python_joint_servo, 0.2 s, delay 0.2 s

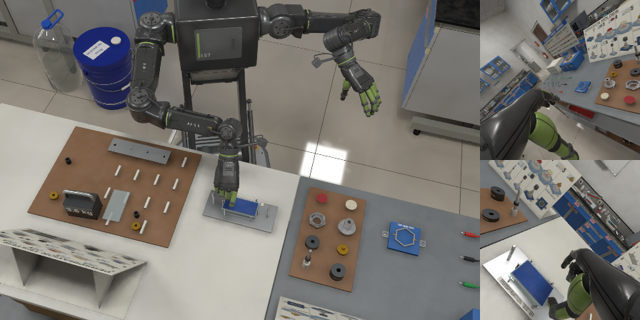R joints 85 12 -84 78 47 -84 75, 602 -8 124, 1 -2 -100, 99 -15 1, 41, tips 15 8 118, 15 85 118, 6 43 74, -10 40 66, -21 39 59. L joints 12 85 16 134 56 -95 64, 400 422 269, 22 13 -97, -83 -49 -26, 96, tips 15 12 123, 21 -106 124, 4 -106 125, -13 -107 122, -28 -104 102. Torso joints 421. Base. Camera 1397 -103 1510, -55 8 -83, 12 99 2
right.servo_j([1.482, 0.203, -1.471, 1.355, 0.829, -1.465, 1.309])
right.gripper.move(0.041)
right.move_thumb(0.015, 0.008, 0.118)
right.move_index(0.015, 0.085, 0.118)
right.move_middle(0.006, 0.043, 0.074)
right.move_ring(-0.010, 0.040, 0.066)
right.move_little(-0.021, 0.039, 0.059)
left.servo_j([0.213, 1.476, 0.277, 2.331, 0.971, -1.663, 1.111])
left.gripper.move(0.096)
left.move_thumb(0.015, 0.012, 0.123)
left.move_index(0.021, -0.106, 0.124)
left.move_middle(0.004, -0.106, 0.125)
left.move_ring(-0.013, -0.107, 0.122)
left.move_little(-0.028, -0.104, 0.102)
torso.move(0.421)
base.move(0.000, 0.000, 0.000)

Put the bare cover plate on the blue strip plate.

right.servo_j([1.457, 0.505, -1.445, 1.591, 0.909, -1.294, 0.983])
right.gripper.move(0.042)
right.move_index(0.015, 0.086, 0.118)
right.move_little(-0.022, 0.039, 0.059)
left.servo_j([0.209, 1.466, 0.281, 2.330, 0.965, -1.667, 1.105])
torso.move(0.422)
